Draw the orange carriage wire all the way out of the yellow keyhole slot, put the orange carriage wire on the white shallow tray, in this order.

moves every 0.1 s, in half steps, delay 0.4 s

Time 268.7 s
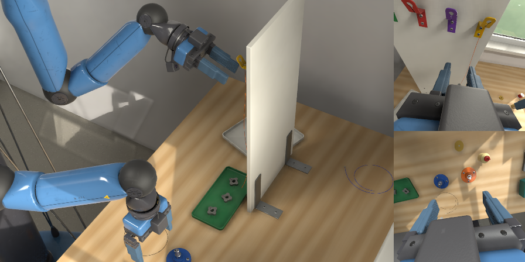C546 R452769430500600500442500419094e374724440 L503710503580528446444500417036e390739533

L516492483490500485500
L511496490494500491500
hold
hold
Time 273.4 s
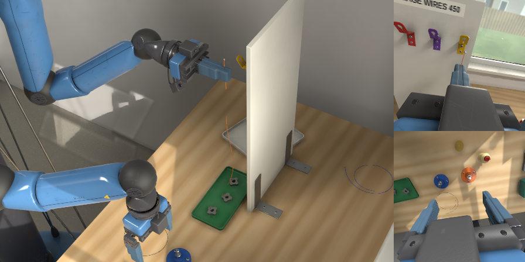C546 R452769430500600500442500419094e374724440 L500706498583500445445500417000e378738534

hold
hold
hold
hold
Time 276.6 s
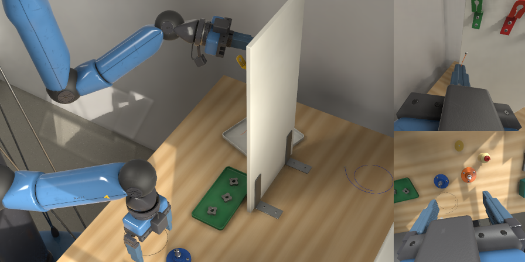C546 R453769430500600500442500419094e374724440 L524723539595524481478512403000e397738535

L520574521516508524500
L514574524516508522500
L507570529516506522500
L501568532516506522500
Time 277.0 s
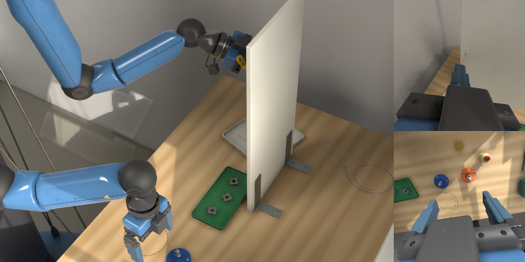C546 R452769430500600500442500419094e374724440 L532740539589542480470519407000e406737537

L495566533516508522500
L489564534518508521500
L485564533518506523500
L483564531516506524500
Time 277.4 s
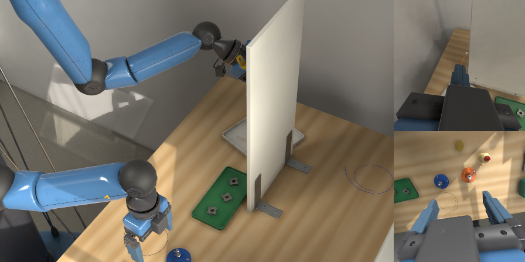C546 R453769430500600500442500419094e374724440 L535756545579559481461524411000e413735539

L478564526516508522500
L475564520516508522500
L472566513516506522500
L471566507516506522500
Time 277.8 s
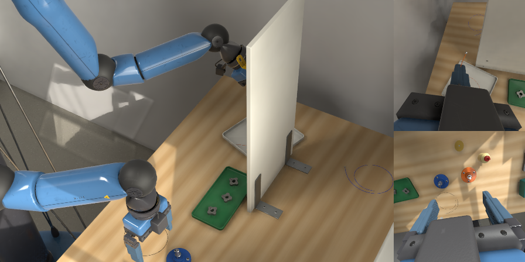C546 R452769430500600500442500419094e374724440 L533771553566573485451527417000e417733541

L469566499516508522500
L470566491518508521500
L472566478518506521500
L476564465516506522500
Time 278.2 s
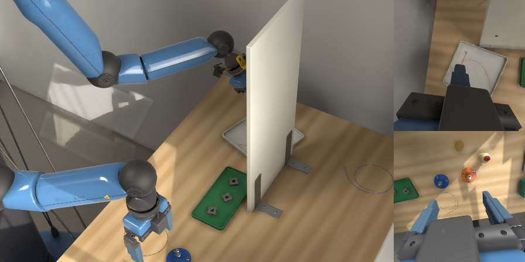C546 R452769430500600500442500419094e374724440 L527786557552585491442528423000e419733541

L482558452516508524500
L491550443516508522500
L500540439515506520500
L503530443513506518500
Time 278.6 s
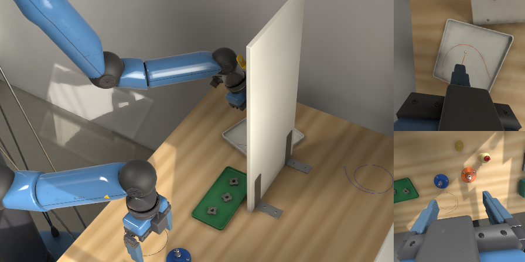C546 R452769430500600500442500419094e374724440 L521801553537593500433527430000e422732539

L503518459508504515500
L504512473506502509500
L502504488503502504500
hold
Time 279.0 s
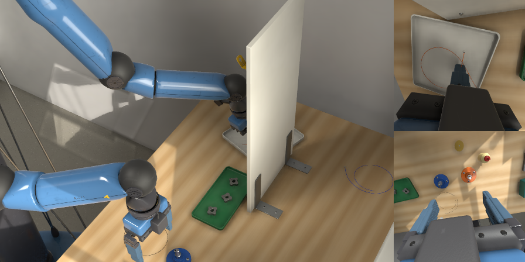C546 R452769430500600500442500419094e374724440 L519811542524597508426523436000e430728535

hold
hold
hold
hold
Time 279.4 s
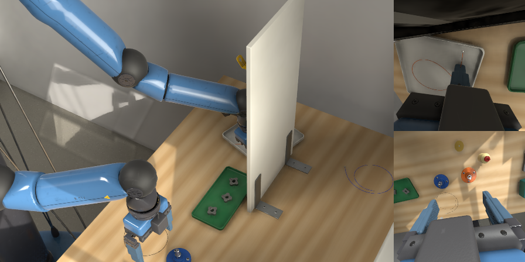C546 R453769430500600500442500419094e374724440 L520814536516598513423521440000e437724531

L500500498500500500518
hold
hold
hold
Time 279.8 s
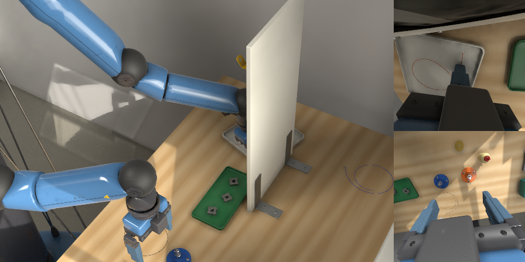C546 R452769430500600500442500419094e374724440 L520814536516598513423521440000e437724531

hold
hold
L500498500
L498490500
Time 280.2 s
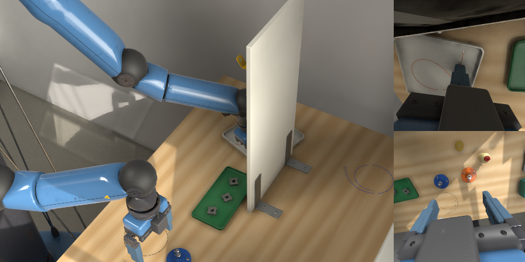C546 R452769430500600500442500419094e374724440 L520814536516598513423521440004e437724531

L496480499
L493468497
L490456500500500500532
L481444505
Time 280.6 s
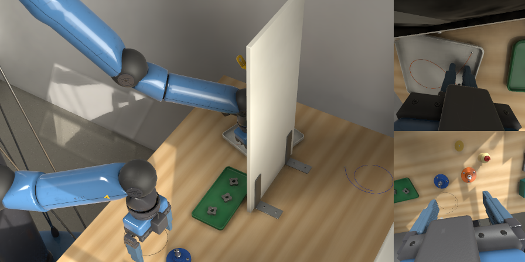C546 R453769430500600500442500419094e374724440 L520813536516598513423521440018e437724531

L472432513
L465428520
L461430524
L469444521
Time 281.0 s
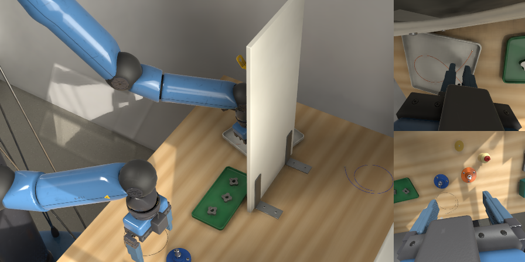C546 R453769430500600500442500419094e374724440 L519807535517598513423521440018e432727531

L480462515
L489482508
L496496503
hold
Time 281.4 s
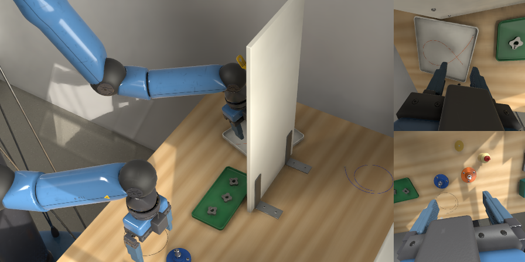C546 R452769430500600500442500419094e374724440 L511790540517598513423521440050e420733533

hold
hold
hold
hold
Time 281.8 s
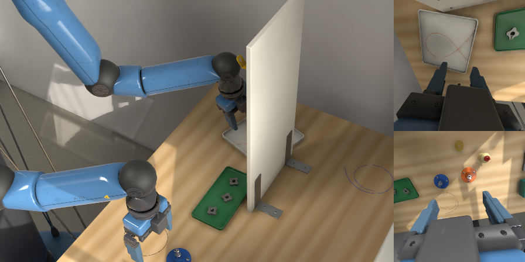C546 R453769430500600500442500419094e374724440 L509786541517598513423521440050e419733533

hold
hold
hold
hold
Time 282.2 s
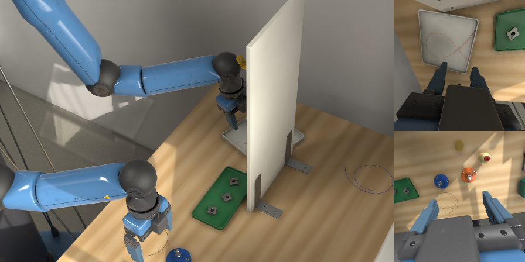C546 R452769430500600500442500419094e374724440 L509786541516598513423521440050e419733533

hold
hold
hold
hold
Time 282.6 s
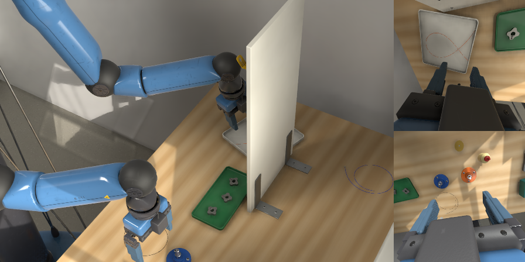C546 R453769430500600500442500419094e374724440 L509786541516598513423521440050e419733533

done
